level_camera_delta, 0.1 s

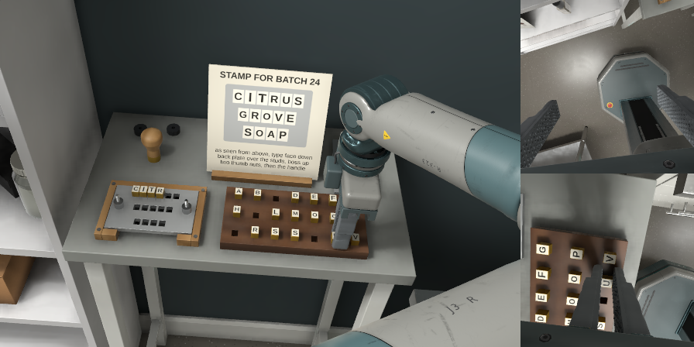R 165 678 527, 0 100 0, -5 0 -100, 14. L -423 378 412, 0 100 0, 98 0 -19, 128. Camera 1611, 4 72 70, 100 -6 0

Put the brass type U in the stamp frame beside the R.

R499480500500500500494 L500500500500500500500
